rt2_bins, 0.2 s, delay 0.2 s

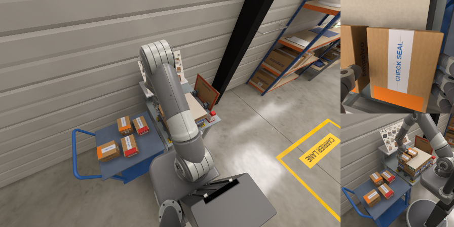R 602 -87 295, 2 -28 -96, -5 96 -28, 125, tips 0 -75 176, 30 73 178, 0 73 178, -30 73 178. Base. Camera 5 128 1078, 51 -24 -82, -42 -91 0

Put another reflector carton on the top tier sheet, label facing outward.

0 128 122 128 128 128 128 47 128 128 128 128 128 128 128 127 127 128 128 128 128 128 128
